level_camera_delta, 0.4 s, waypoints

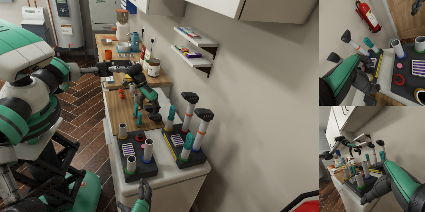R -30 679 341, -34 45 83, 72 -45 53, 96, tips 15 -12 123, 21 106 124, 4 106 125, -13 107 122, -28 104 102. L 8 597 756, 2 100 0, -87 1 49, 63, tips 15 -8 124, 23 -86 125, 7 -86 125, -10 -41 65, -22 -39 59. Base. Camera 857, 7 60 80, 99 -12 0

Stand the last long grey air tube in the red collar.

R500500500t500500500 L483508660500476500501t500500500i500500500m500500500r500500500l500500500 B500500500
